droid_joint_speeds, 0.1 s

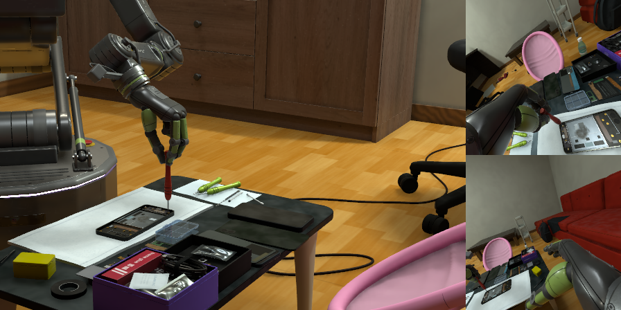R joints 30 38 -24 82 101 -42 1, 580 -169 519, 6 86 -50, 97 6 22, 96, tips 15 -12 123, 21 106 124, 4 106 125, -13 107 122, -28 104 102. L joints 31 25 -34 88 -6 -95 84, 552 296 393, 11 4 -99, -52 -85 -10, 0, tips 14 -41 124, 25 -57 126, 6 -51 124, -11 -43 56, -22 -42 51. Torso joints 14. Camera 1878 70 796, -93 25 -28, 26 97 2

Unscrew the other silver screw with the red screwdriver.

[0.00, 0.00, 0.00, 0.00, 0.00, 0.00, 0.00, 0.00, 0.000, 0.000, 0.000, 0.000, 0.000, 0.000, 0.000, 0.000, 0.000, 0.000, 0.000, 0.000, 0.000, 0.000, 0.000, 0.25, -0.44, 0.10, -0.57, -0.38, -0.55, 0.60, 1.00, 0.000, 0.000, 0.000, 0.000, 0.000, 0.000, 0.000, 0.000, 0.000, 0.000, 0.000, 0.000, 0.000, 0.000, 0.000, 0.000]
